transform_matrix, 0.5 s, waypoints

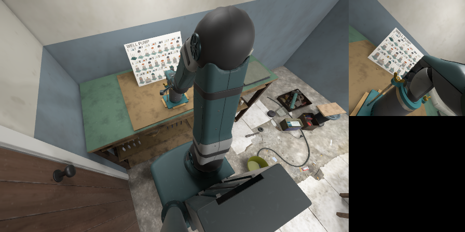R 539 -62 212, 34 -6 -94, 93 -15 34, 0, tips 21 44 80, 16 54 126, 6 44 74. Base. Head -24 60. Camera 3 146 797, 46 -21 -86, -41 -91 0
matrix: 0.159 0.927 0.338 0.539 0.987 -0.150 -0.055 -0.062 -0.001 0.343 -0.939 0.212; gripper: 0.000; thumb: 0.021 0.044 0.080; index: 0.016 0.054 0.126; middle: 0.006 0.044 0.074
base: 0.000 0.000 0.000
head: -0.425 1.042

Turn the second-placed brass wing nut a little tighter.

matrix: 0.158 0.928 0.337 0.532 0.987 -0.149 -0.054 -0.060 0.000 0.341 -0.940 0.212; index: 0.017 0.044 0.123
